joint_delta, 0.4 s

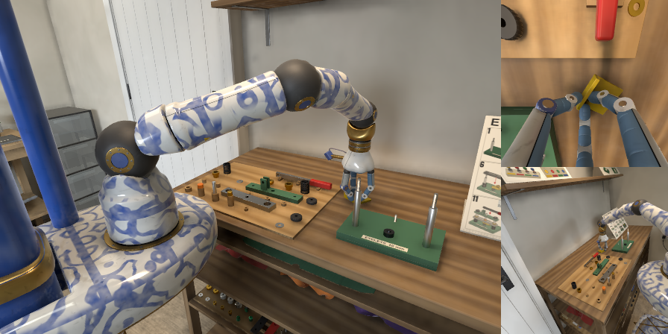R joints 35 70 47 63 -48 65 27, 646 -137 25, 1 1 -100, 95 -30 1, 11, tips 0 -12 148, 13 7 147, -12 7 147. Torso joints 535. Base. Camera -104 -559 464, 59 72 -38, 76 -65 -6

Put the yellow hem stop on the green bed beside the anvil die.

R500500500500500499500493t500502498i497498499m507496499 B500500500
